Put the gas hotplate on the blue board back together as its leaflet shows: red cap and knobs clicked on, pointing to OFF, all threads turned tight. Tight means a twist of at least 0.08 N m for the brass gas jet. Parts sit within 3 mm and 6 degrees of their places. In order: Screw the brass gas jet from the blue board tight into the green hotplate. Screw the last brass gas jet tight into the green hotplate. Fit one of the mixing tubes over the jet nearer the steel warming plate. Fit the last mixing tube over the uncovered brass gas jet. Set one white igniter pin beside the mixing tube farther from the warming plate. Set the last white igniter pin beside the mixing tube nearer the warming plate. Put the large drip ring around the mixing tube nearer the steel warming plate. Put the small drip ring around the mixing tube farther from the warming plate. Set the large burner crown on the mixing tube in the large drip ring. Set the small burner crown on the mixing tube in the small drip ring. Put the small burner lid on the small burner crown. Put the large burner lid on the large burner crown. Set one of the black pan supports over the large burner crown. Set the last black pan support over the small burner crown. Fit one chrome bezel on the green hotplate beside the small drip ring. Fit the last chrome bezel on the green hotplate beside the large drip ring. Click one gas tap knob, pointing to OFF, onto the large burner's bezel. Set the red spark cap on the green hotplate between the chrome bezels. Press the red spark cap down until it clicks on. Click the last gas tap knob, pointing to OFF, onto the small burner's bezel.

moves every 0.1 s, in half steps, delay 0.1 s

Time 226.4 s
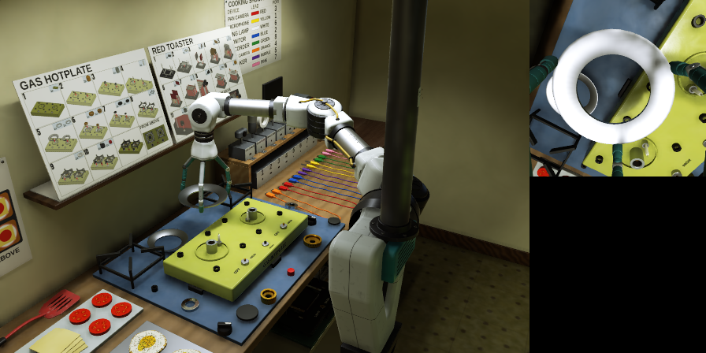C526 R450688593494600504585507448155t500407700i568540699m431540699e544616579

R532496359
R532496359497500498500
R532500359
R531510363e501494498
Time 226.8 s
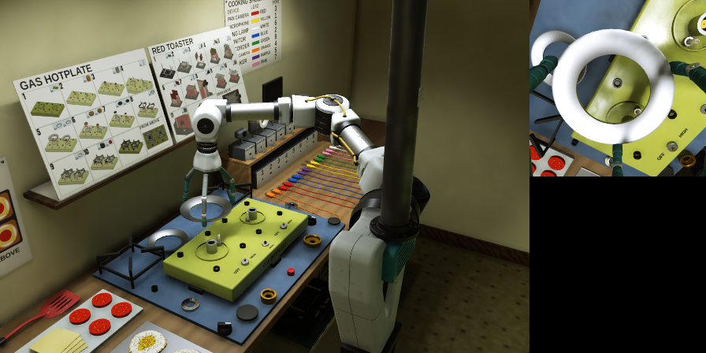C526 R455688571495600503585506448155t500407700i568540699m431540699e547614580

R528530371e497496498
R524558395499500497500e488514499
R517580422e484528501
R512582455e489536505
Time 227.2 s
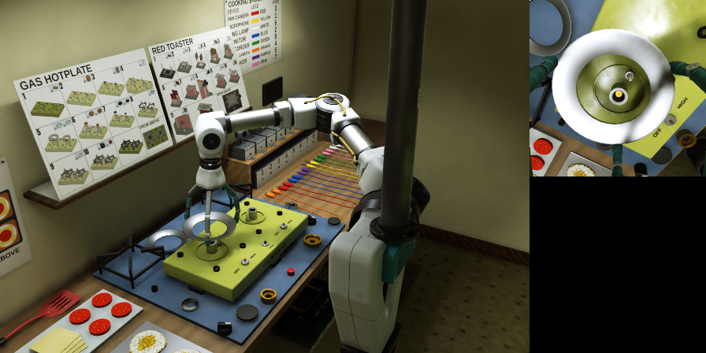C526 R459693555495600503585506448155t500407700i568540699m431540699e547613580

R507566476e492532504
R502538489e499522504
Re501512503
R501504496
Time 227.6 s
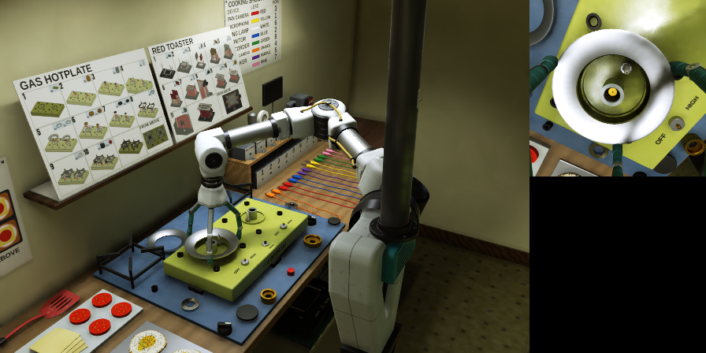C526 R460704551496600503585505448155t500407700i568540699m431540699e545618580

hold
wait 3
R501504498
R500512500
R500518500
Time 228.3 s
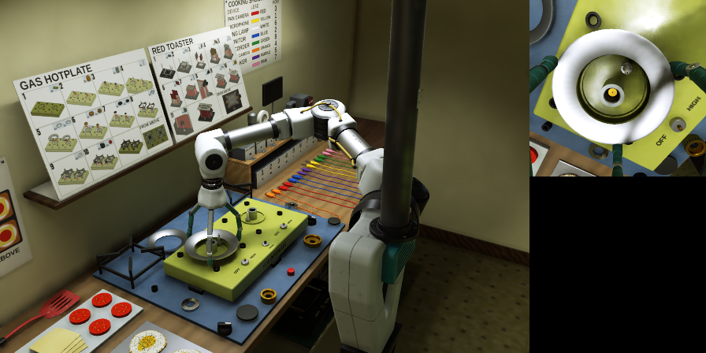C526 R460705551496600503585505448155t500407700i568540699m431540699e545618580

R501518498
R499512497
hold
Ri494497501m508497501
